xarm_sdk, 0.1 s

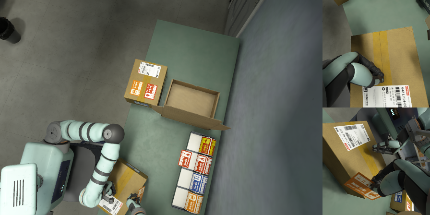R 490 -34 221, 22 23 -95, -93 34 -13, 0, tips 11 36 103, 17 42 106, 3 46 106. L 360 -37 181, 31 -55 -78, 9 -80 60, 0, tips 12 -35 104, 18 -42 105, 3 -41 105. Base. Camera 575 232 1270, -4 20 -98, 99 16 -1
right.set_servo_cartesian([489.9, -33.5, 221.2, -171.9, 16.9, -107.8])
right.set_gripper_position(0)
right.move_thumb(11.0, 36.0, 102.6)
right.move_index(17.2, 42.3, 105.5)
right.move_middle(3.2, 45.6, 106.2)
left.set_servo_cartesian([359.5, -37.0, 181.1, 142.4, -11.3, 15.2])
left.set_gripper_position(0)
left.move_thumb(12.4, -34.7, 104.2)
left.move_index(18.1, -42.2, 105.4)
left.move_middle(3.4, -40.8, 104.7)
base.move(0.0, 0.0, 0.0)

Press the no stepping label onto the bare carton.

right.set_servo_cartesian([455.8, -13.5, 212.9, -173.8, 4.2, -111.5])
right.move_thumb(13.9, 45.6, 99.0)
right.move_index(16.7, 34.9, 102.9)
right.move_middle(3.8, 40.3, 103.2)
left.set_servo_cartesian([341.7, -43.7, 170.7, 142.5, -7.5, 18.9])
left.move_thumb(13.1, -37.7, 102.8)
left.move_index(17.4, -39.6, 104.3)
left.move_middle(3.4, -41.1, 104.7)
base.move(0.1, -0.1, 0.0)
